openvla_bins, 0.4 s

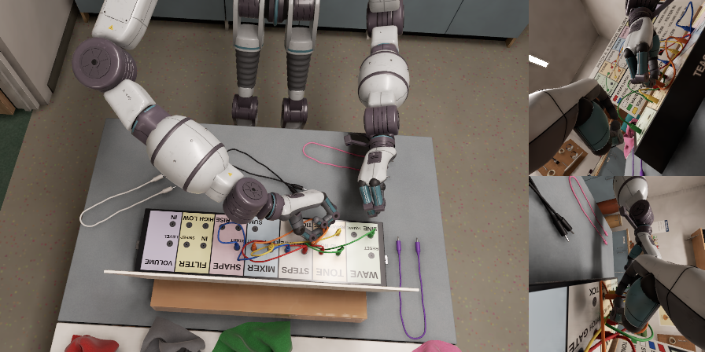R 156 142 1158, 54 74 40, 75 -64 16, 0, tips 24 44 133, 27 69 135, 8 54 93. L 285 99 1149, 19 97 16, 42 -23 88, 0, tips 24 -46 133, 27 -71 135, 9 -54 93. Base. Camera 1194, 3 -43 -90

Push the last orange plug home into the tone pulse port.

126 134 137 128 128 128 0 128 129 128 128 128 128 128 128 126 128 128 128 128 128 128 0 128 128 128 128 128 128 128 128 128 128 128 128
